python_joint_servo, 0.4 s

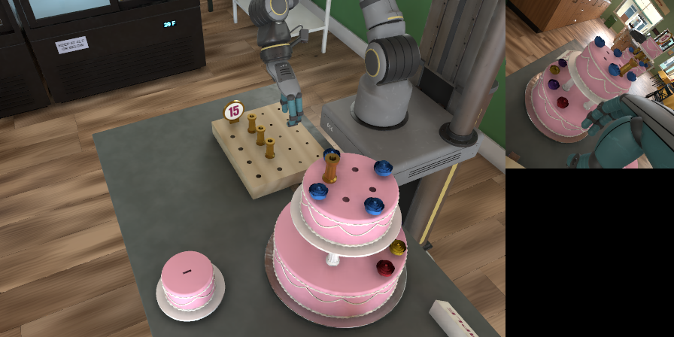R joints -83 -42 -73 121 -6 60 -69, 362 53 996, 0 0 -100, 14 99 0, 34, tips 13 16 104, 20 63 105, 6 63 105. Torso joints 501. Base. Camera 733 697 1571, -29 -65 -70, -91 42 -2
arm.servo_j([-1.449, -0.733, -1.267, 2.107, -0.099, 1.050, -1.199])
arm.gripper.move(0.034)
arm.move_thumb(0.013, 0.016, 0.104)
arm.move_index(0.020, 0.063, 0.105)
arm.move_middle(0.006, 0.063, 0.105)
torso.move(0.501)
base.move(0.000, 0.000, 0.000)

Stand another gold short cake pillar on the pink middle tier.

arm.servo_j([-1.263, -0.758, -1.432, 2.275, -0.176, 0.809, -1.210])
arm.move_index(0.020, 0.062, 0.105)
